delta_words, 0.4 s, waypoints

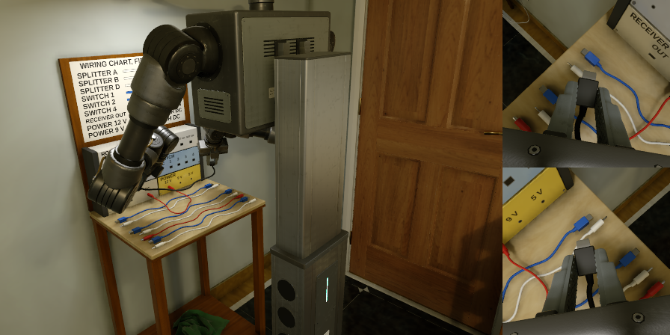R -176 502 1437, -15 82 55, 96 -1 27, 20. L -411 501 1199, -56 82 11, 21 1 98, 20. Base. Camera 656, -1 35 94, 100 3 0

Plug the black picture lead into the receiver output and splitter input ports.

R left 82 up 11 near 27 ccw 27 tipleft 1 close 20 L left 13 up 6 away 68 tipaway 1 cw 28 close 20 B500500500
